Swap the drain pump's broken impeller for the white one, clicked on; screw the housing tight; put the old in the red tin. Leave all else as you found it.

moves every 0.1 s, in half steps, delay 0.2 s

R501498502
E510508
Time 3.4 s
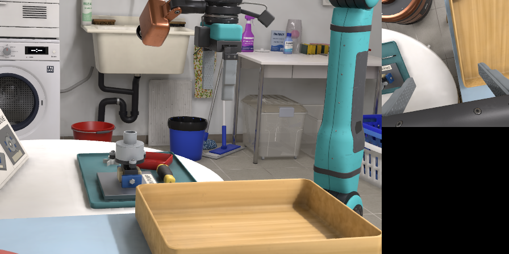C513 R518558544500600500528500404110

E534529
E567558
E600586
E623605
E631611
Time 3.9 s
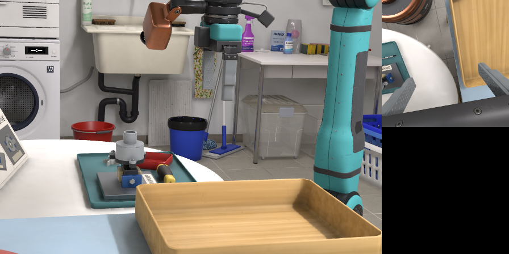C513 R518558544500600500528500404110

E620602
E594580
E557549
hold
hold
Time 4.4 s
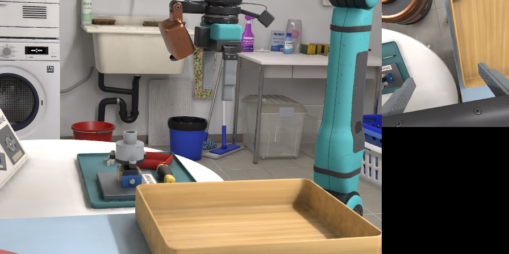C513 R518558544500600500528500404110

hold
hold
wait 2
R498502514499490504496
R492508529497480510489
R483522557493464515500
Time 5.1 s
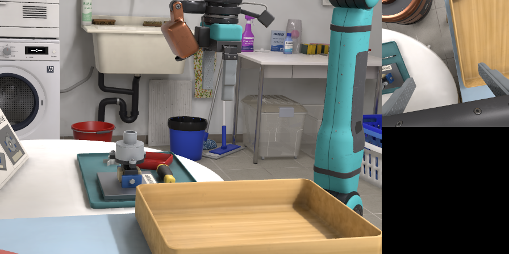C513 R518558544500600500528500404110

R476534585489452520493
R468546608487446523500
R466552621487444523494
R466556626485446521500
R465558627485448519494
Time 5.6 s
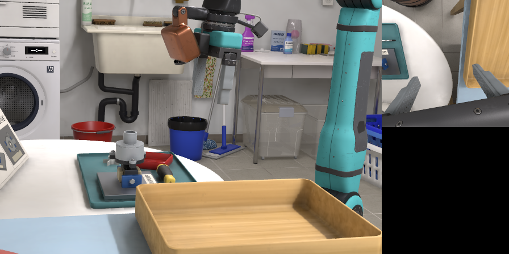C513 R514563555491599494550499414092

R467556626483450517500
R468556624485452516494
R467556622484456515500
R469556619484456512495
R471556620484458511500
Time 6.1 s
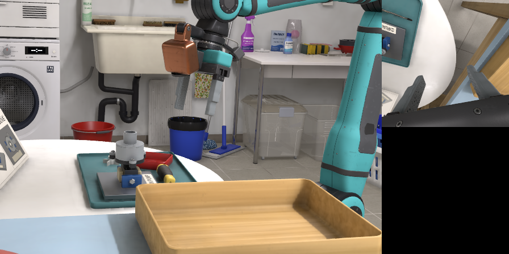C513 R507575581484596478578499438074

R471556618483458510494
R471556619484458508500
R472558618484458507495
R473560617483458506500
R473560617483458505494
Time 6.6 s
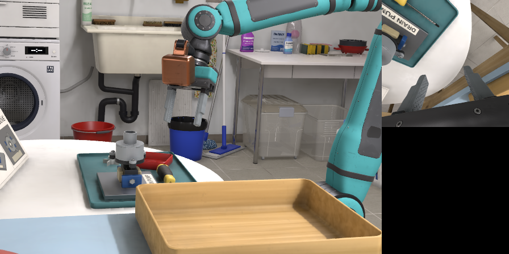C513 R500588607487591460595499468058

R475562617482458502500
R475562618482458501495
R476566620482456500500
R477570620482456499496
R480574612482458498500
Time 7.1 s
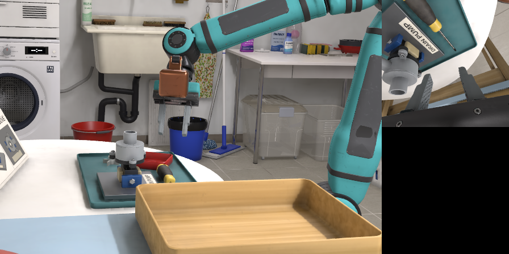C513 R494601631498584446600500497047

R481576601484462497500
R486568577488470497500
R491556553492480497500
R496536528497488497500
R501520513
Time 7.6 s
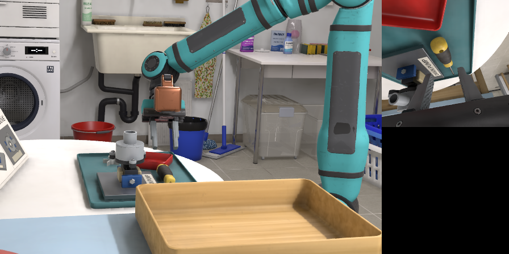C513 R490614650513578438598501522043

hold
R502500501
hold
hold
hold
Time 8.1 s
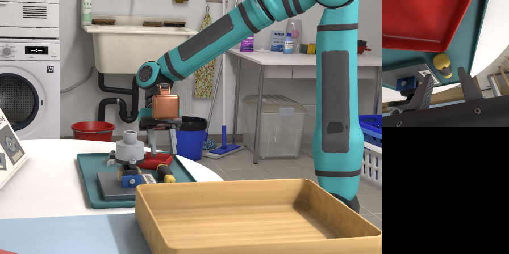C513 R490619654517576438596500527043

hold
R502496499
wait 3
R504506493
R506516485
R508532471
R508544463
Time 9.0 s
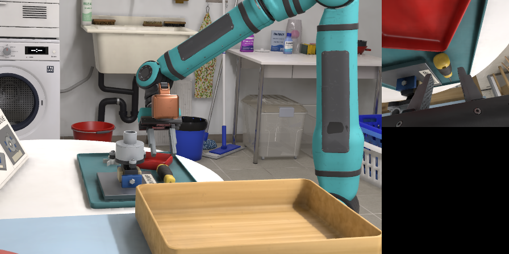C513 R490619654517576438596500527043

R509546461
R510542465
R508530473
R505518483
R505508491
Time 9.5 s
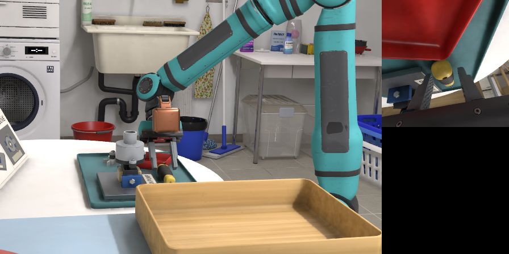C513 R491628647517576438596500527043

hold
hold
hold
R501498498500502500460
R501498498500500500460
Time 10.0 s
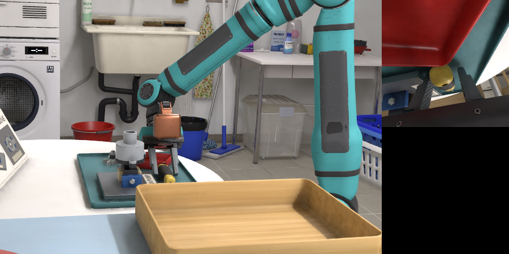C513 R492630645517576438596500527043

R502498499500500500460
R502498499500500500490
R502498501500500500490
R502498501500500500490
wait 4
R502494499
R502486499502500501500
R502468501506500502500
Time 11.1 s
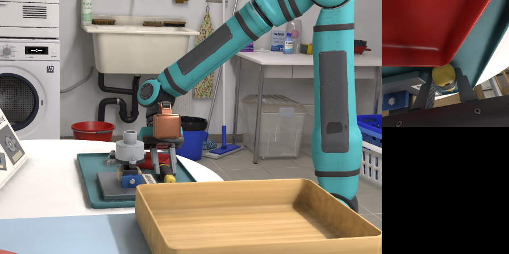C513 R492630645517576438596500527033

R501448502512500503500
R501424511525502507500
R501406519539502511500
R498390529554504515500
R499384533566504518500
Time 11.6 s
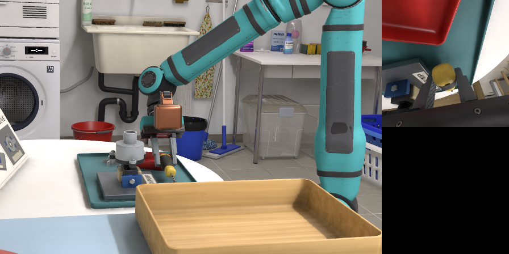C513 R491619647515584447597500526033

R499380535577504521500
R499380535585504522500
R499388527593504524500
R500400518597506524500
R499420504597504523500
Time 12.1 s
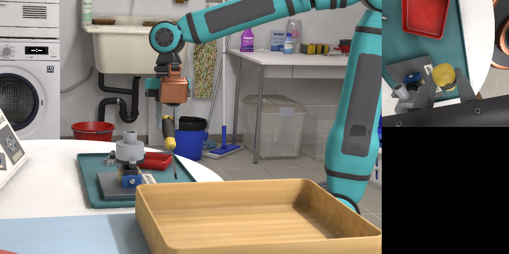C513 R491596654502600498597499523033

R502442492594504522500
R503466478588504519500
R505486466584504520500
R506500462570502516500
R507508465553502512500
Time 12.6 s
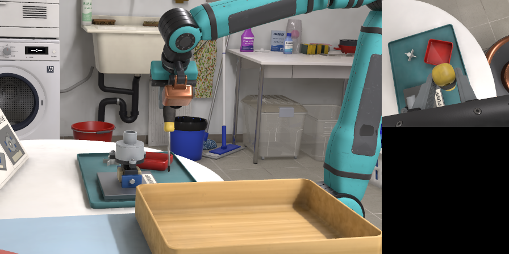C513 R492585652489580559598499519033

R505508476531502506500
R504504489516502503500
R503500496
hold
hold
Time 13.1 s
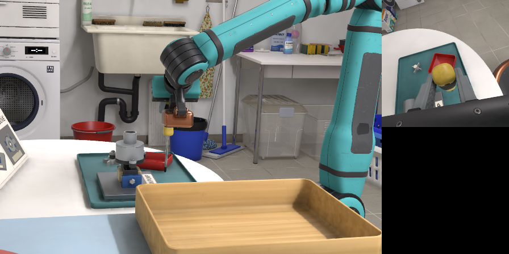C513 R492587647486562577598500518033

hold
hold
R502498502
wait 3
R502502500
R502506500
R502514500
R502518502498500500500
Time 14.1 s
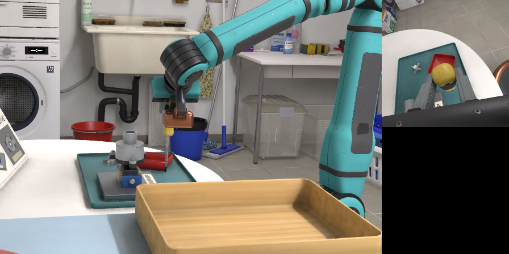C513 R492587647486562577598500518033

R500520502490500498500
R500518502478500496500
R500512502465500493500
R499512504453498491500
R499514506445498488500
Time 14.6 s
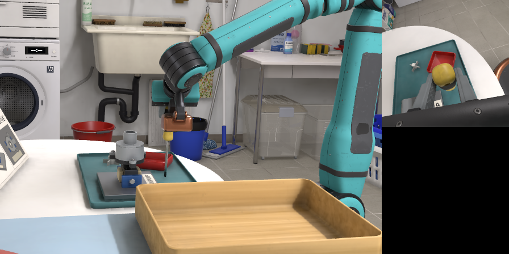C513 R492590648486565575598500518033

R499514506443500487500
R499512504441500487500
R499512504441500489500
R499512504439500489500
R501510504441500489500
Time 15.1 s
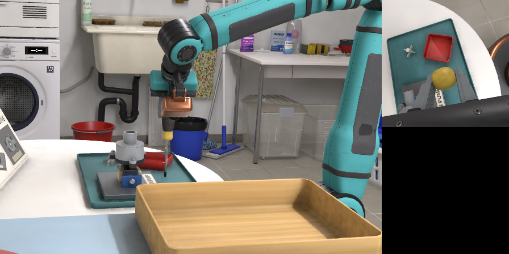C513 R492591648491587549598500518033

R501510504443500487500
R499508504447500488500
R500508502457500490500
R500508500467500494500
hold
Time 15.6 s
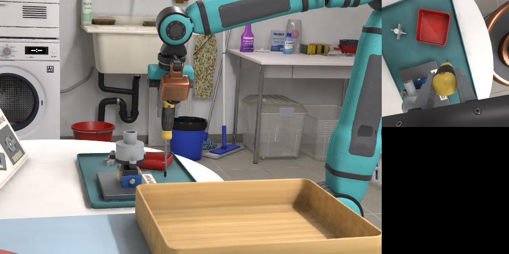C513 R491592649498600509598500519032

R502506498488500498500
hold
hold
hold
R502502498
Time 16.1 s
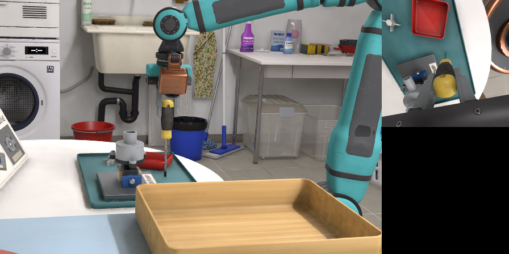C513 R491592650500600499598500518031

R502494498500504500500
R502484498500520500500
R501472496502542500500
R499462496502574500500
R495460491502600500500
R494462488502620500500
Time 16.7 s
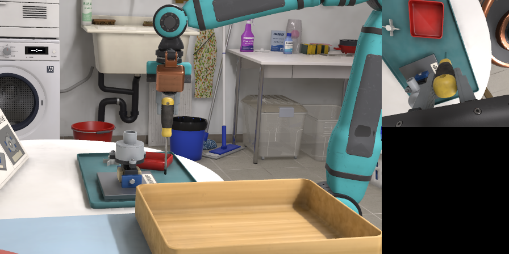C513 R491589649500600499600500505031

R492462485500630500500
R490462482500636500500
R487462482500640500500
R486460481501640502500
R486462479502640501500
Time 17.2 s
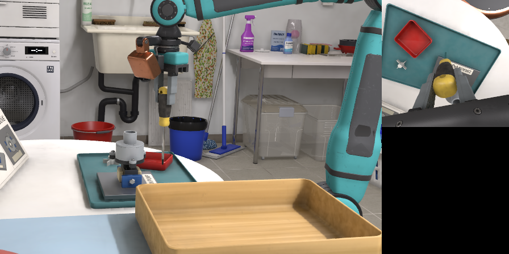C513 R488581646500600500561500421031

R486462478502640501500
R487462478500640500500
R485464477500640500500
R485464478500640502500
R484468478500640500500
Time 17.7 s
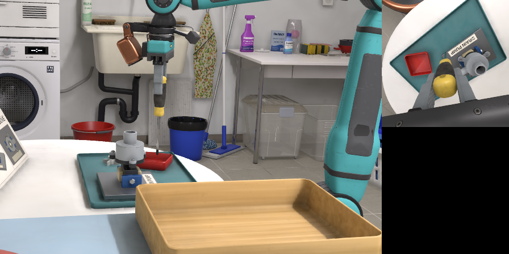C513 R485575642500600500476500403031

R482468478500640500500
R483472478500638500500
R483472480500638500500
R483474479500638500500
R483476479500640500500
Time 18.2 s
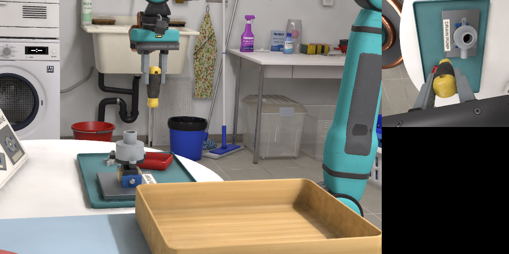C513 R482569638500600500406500466031

R483482481500640500500
R485490482500638500500
R486500486500626500500
R491510489500608500500
R493516493500582500500
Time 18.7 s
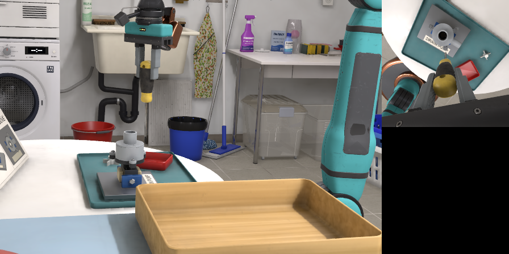C513 R478565634500600500425500566031

R498516496500550500500
R499512497499526502500
R502506501
hold
hold
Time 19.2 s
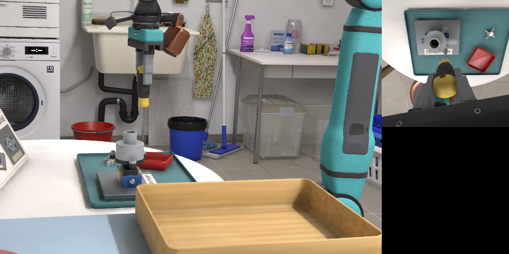C513 R477568633500600500455500589031

hold
R501500498501500498500
R504504497
R504508497
R504510500
R503510499
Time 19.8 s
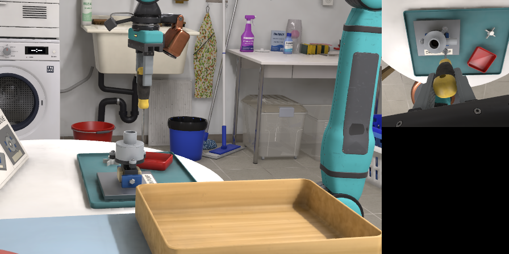C513 R477569632500600500456500590031

R503508499500492500500
R504506502498454499500
R502506501499410497500
R503506499499374497500
R503506500500360497500
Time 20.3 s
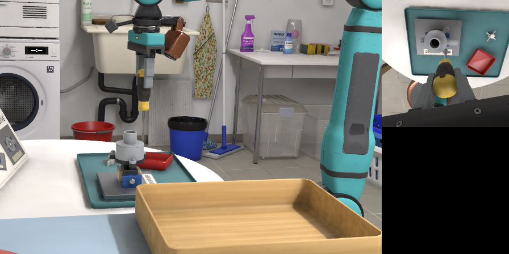C513 R477570633500600500445500584031

R504506502499354499500
R503506501499354498500
R503506501499352498500
R506506501500352500500
R504506504498352500500
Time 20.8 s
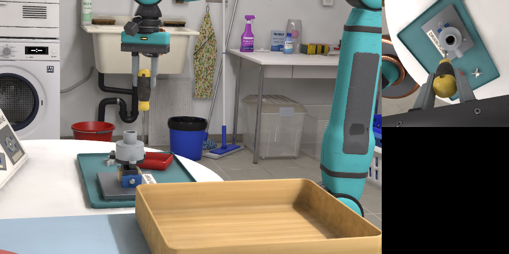C513 R477570633500600500400500501031

R503504503498354499500
R499504502499354497500
R500504500501352498500
R503504500500352500500
R504504503498352501500
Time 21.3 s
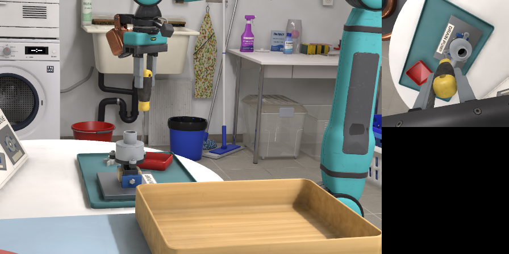C513 R477570633501600500448500414031

R503504503498354500500
R498504504498354498500
R498504500500354498500
R502504501500352500500
R501504498500352500500
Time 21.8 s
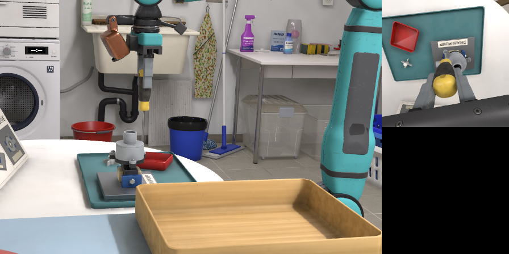C513 R477570633500600500547500412031

R501504501497352500500
R500506500499354498500
R499506498499354498500
R502506498500354500500
R502506498500352500500
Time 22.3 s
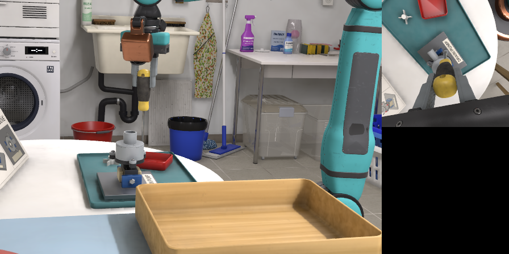C513 R477570633500600500600500496031

R502506501498352499500
R503506499498352499500
R503506500498354499500
R502506499499386498500
R502506499499430498500
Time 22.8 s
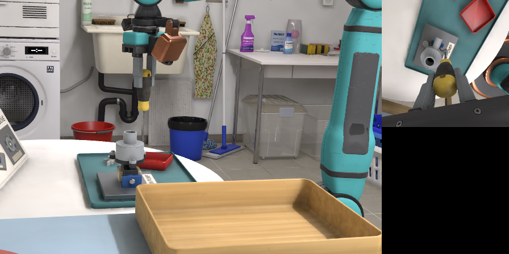C513 R477570633500600500546500589031

hold
hold
hold
hold
R502496500
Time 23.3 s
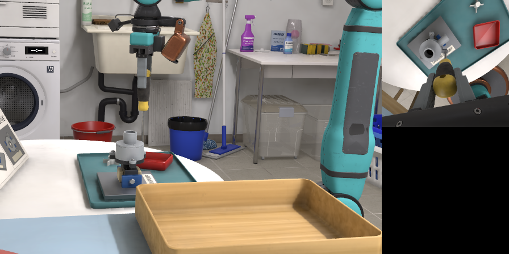C513 R477570633500600500517500599031

R500490500500508498500
R504488499500546500500
R502488500500588500500
R502492501500622500500
R501496502500636500500
R499498503500642500500
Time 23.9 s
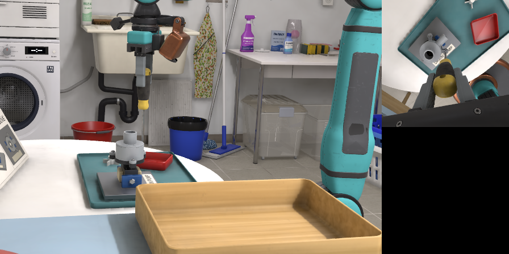C513 R477569633501600500544500590031

R503496500501642501500
R503496500502642501500
R503496499502642501500
R502498502500642500500
R504498502500642502500
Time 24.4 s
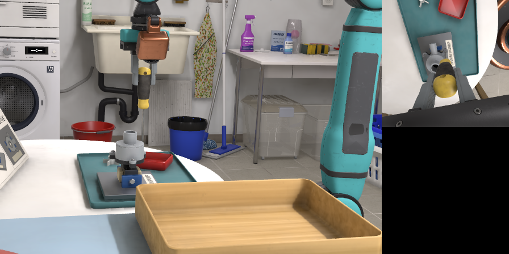C513 R477569633501600500598499522031

R505498503500642502500
R505496502501644502500
R504496502500644500500
R504498501500644500500
R504498498502642501500
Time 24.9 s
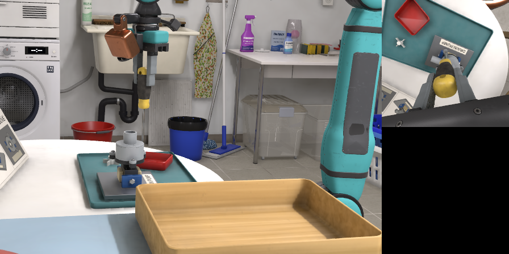C513 R477569633500600500570500429031

R504498500502642501500
R502496498502642500500
R502496500500644500500
R502498500500644500500
R501498497502642499500
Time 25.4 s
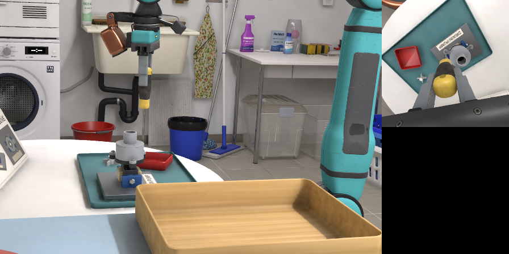C513 R477569633500600500467500406031

R502498499502642499500
R501498496503642500500
R504498498502644501500
R503498497502640501500
R502502500500606500500
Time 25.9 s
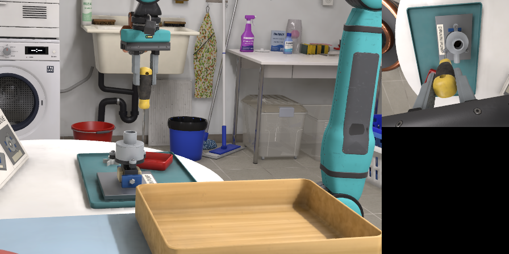C513 R477569633501600500402501478031

R500510500
R502512500500488500500
R504508499500428500500
R503504501499384498500
R503502504498364498500
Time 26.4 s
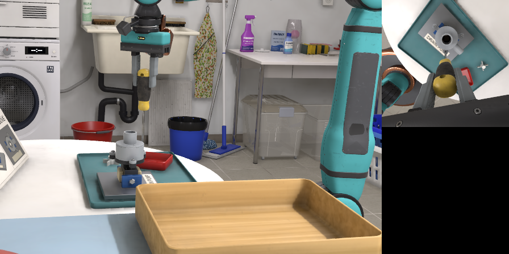C513 R477570633500600501403500526031

R502504504498358498500
R503504505498356500500
R504504501500354500500
R503504502500354500500
R501504499501354499500
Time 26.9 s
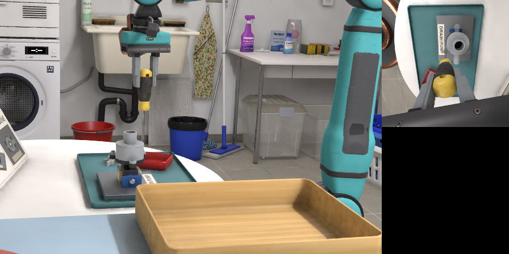C513 R477570633500600500422500437031

R499504503499356498500
R501504502499356498500
R500504502500356498500
R502504500500354500500
R502504500500354500500
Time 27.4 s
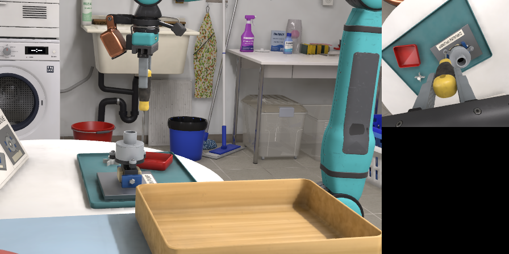C513 R477570633500600500502500400031

R497504501499354497500
R500504503498356499500
R501504501499356499500
R503504498500356500500
R502504499500354500500
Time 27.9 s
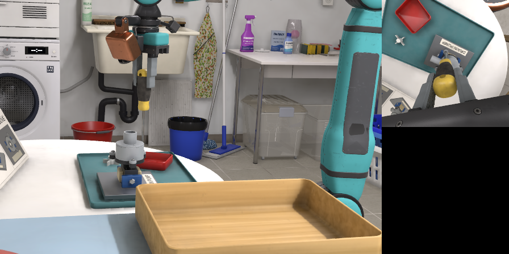C513 R477570633501600500586500449031

R500504498500354498500
R500504498500354498500
R501504496501356498500
R502504501498356499500
R503504500498356499500
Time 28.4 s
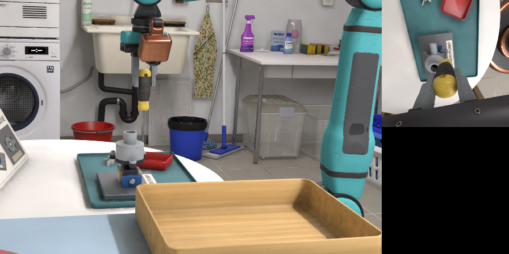C513 R477570633500600500584500555031

R503498500499382498500
R504490500500426500500
R504488501500494500500
R502488502500562500500
R502492502500610500500
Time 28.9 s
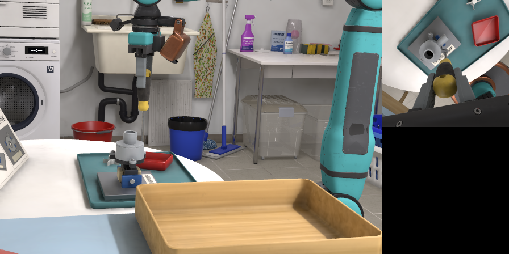C513 R477570633500600500519500598031

R501496502500634500500
R501496502500640500500
R500496503500642500500
R500496503500642500500
R501498498502642501500
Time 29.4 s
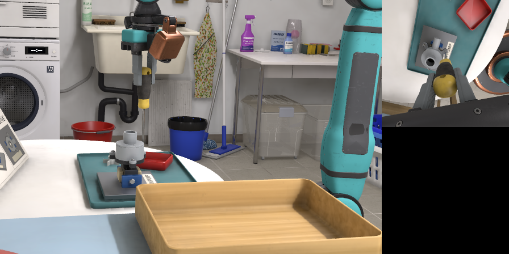C513 R477569633501600500577499564031

R502498499502642501500
R504498498502642502500
R504498502500642502500
R504496501501644502500
R502496503500644500500
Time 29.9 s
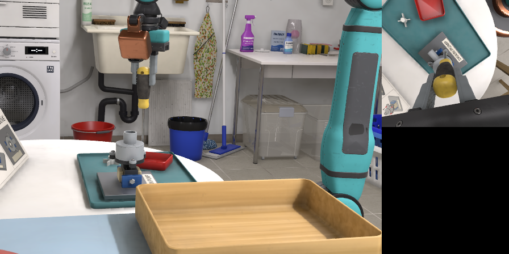C513 R477569633501600500592499460031

R503496503500644500500
R503498500502642501500
R505498498502642501500
R505498497502642500500
R504498500500642500500
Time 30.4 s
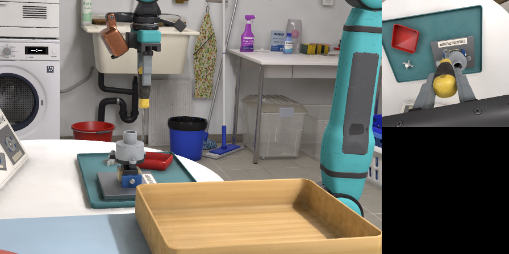C513 R477569633501600500515500401031

R502498502500642500500
R500496500502644499500
R502496496503644501500
R502496496503644500500
R504498498502642501500
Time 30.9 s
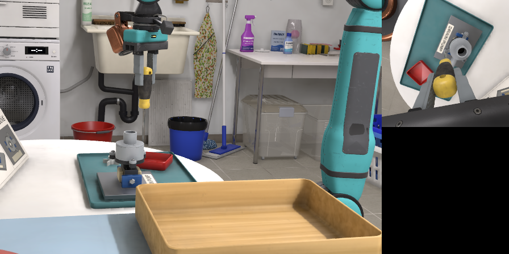C513 R477569633501600500424500435031

R502498501500642500500
R502498500500622500500
R502498498500580500500
hold
R502498499500512500500
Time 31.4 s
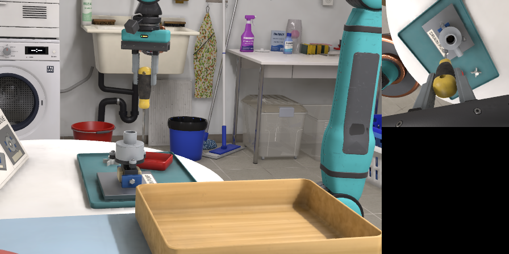C513 R477569633500600500402500519031

hold
hold
R502504499
R502510499500494500500
R502512499500456500500
